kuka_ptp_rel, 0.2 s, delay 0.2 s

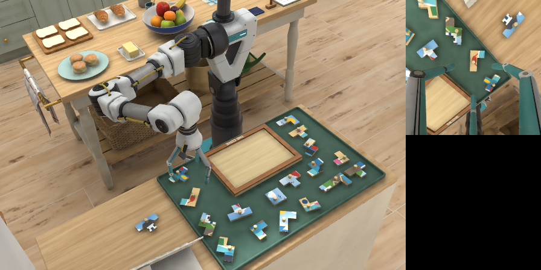R joints 90 81 -66 100 -89 107 3, 461 -443 114, 0 0 -100, -96 -27 0, 103, tips 0 -58 200, 50 29 200, -50 29 200. Torso joints 249. Base. Camera 1322 -860 1193, -64 35 -69, 53 84 -7

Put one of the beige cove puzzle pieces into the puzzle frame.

PTP_REL {A1 -1.25, A2 -0.05, A3 -0.55, A4 -0.74, A5 -0.64, A6 -1.59, A7 -0.20}
GRIP(67.3)
SET_thumb({thumb_x 0.0, thumb_y 7.8, thumb_z 0.0})
SET_index({index_x -6.4, index_y -3.8, index_z 0.0})
SET_middle({middle_x 6.4, middle_y -3.8, middle_z 0.0})
